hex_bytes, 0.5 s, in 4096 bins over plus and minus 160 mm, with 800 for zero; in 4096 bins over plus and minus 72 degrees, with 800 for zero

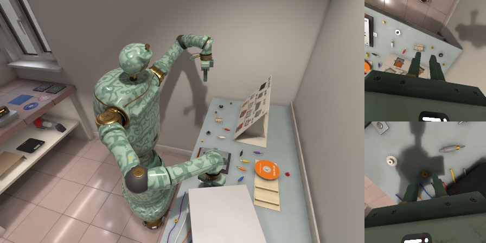R 88 812 491, 0 100 0, 84 0 -55, 32. L 113 547 1083, 1 100 0, 14 0 99, 21. Base. Camera 857, -3 63 78, 100 5 0

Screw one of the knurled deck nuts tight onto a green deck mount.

7FB7FB930800800800B51800800800800800800CE1800800800
